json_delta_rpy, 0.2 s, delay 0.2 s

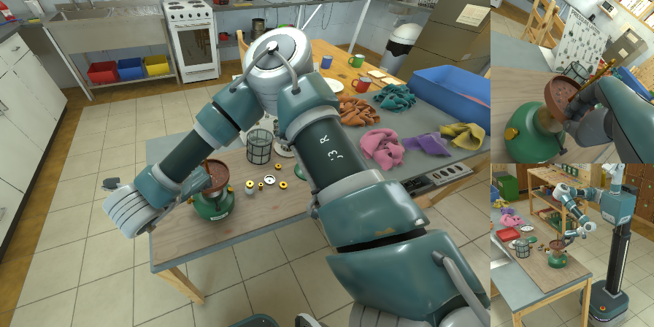R 467 -12 178, 22 -22 -95, 67 -67 31, 0, tips 15 41 123, 22 52 124, 6 52 125, -9 40 58, -21 39 53. Base. Head -20 48. Camera 129 -29 627, 63 -23 -74, -34 -94 0

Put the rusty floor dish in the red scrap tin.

{"arm": {"position": {"x": -0.7, "y": -0.3, "z": 44.6}, "ring": {"ring_x": -0.9, "ring_y": 0.7, "ring_z": -0.5}}}
